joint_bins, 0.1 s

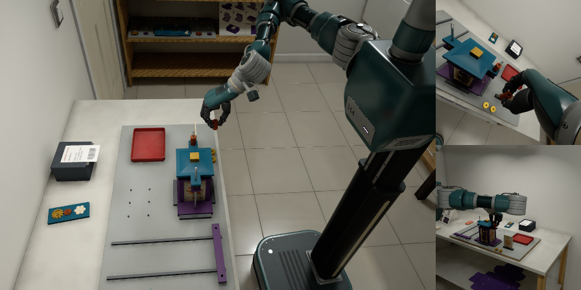R joints 84 76 -102 139 39 -70 80, 418 -216 214, -1 0 -100, 99 -11 -1, 10, tips 15 34 124, 24 59 126, 6 59 125, -10 43 56, -22 42 51. Torso joints 788. Base. Camera 609 552 916, -18 -68 -71, -98 20 6

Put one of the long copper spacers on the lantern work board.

120 134 124 122 118 142 126 0 128 128 128 128 128 128 128 128 128 128 128 128 128 128 128 128 128 128 128
